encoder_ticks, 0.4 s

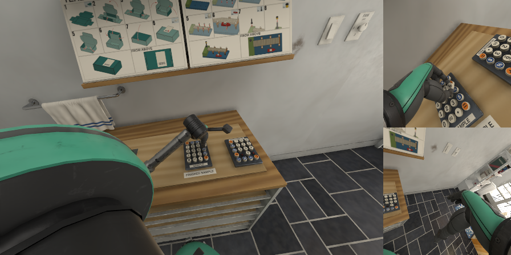R joints 130 29 -70 89 -96 106 -122, 482 -72 1281, 0 0 -100, 100 0 0, 96, tips 15 -12 123, 21 106 124, 4 106 125, -13 107 122, -28 104 102. L joints 3 33 0 129 5 -95 50, 441 333 826, 1 1 -100, -80 -60 -1, 6, tips 16 -33 124, 16 -61 126, 7 -45 63, -10 -43 56, -22 -42 51. Torso joints 223. Base. Head 43 34. Camera 130 60 1282, 51 56 -65, 67 -73 -10
3525,2379,1246,3057,958,3259,658,96,15,-12,123,21,106,124,4,106,125,-13,107,122,-28,104,102,2084,2419,2049,3514,2107,972,2615,6,16,-33,124,16,-61,126,7,-45,63,-10,-43,56,-22,-42,51,223,0,0,2048,2537,2440

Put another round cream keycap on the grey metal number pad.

3525,2379,1246,3057,959,3259,659,96,15,-12,123,21,106,124,4,106,125,-13,107,122,-28,104,102,2272,2372,1840,3395,2174,1072,2451,0,17,-44,121,17,-50,123,7,-45,63,-10,-43,56,-21,-42,51,223,0,0,2048,2537,2440
